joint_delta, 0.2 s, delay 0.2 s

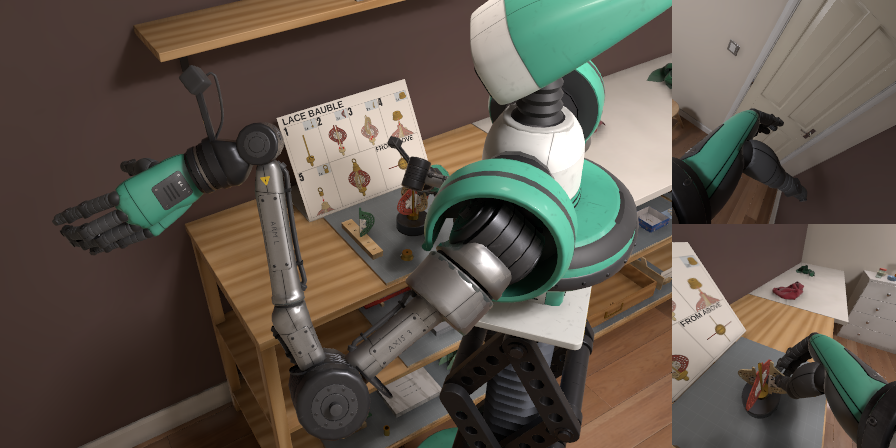R joints -20 11 2 122 -40 -102 126, 297 -417 947, 39 -33 -86, -55 -83 7, 0, tips 15 40 124, 23 53 125, 5 50 125, -10 43 56, -22 42 51. L joints 43 45 5 127 12 -105 112, 479 411 1441, 95 -9 -31, -6 -99 10, 96, tips 15 12 123, 21 -106 124, 4 -106 125, -13 -107 122, -28 -104 102. Torso joints 414. Base. Camera -84 892 1875, 35 -72 -60, -92 -39 -6

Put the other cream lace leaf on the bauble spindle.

R506500503489503503499500t499520492i497491496m500490495r500500500l500500501
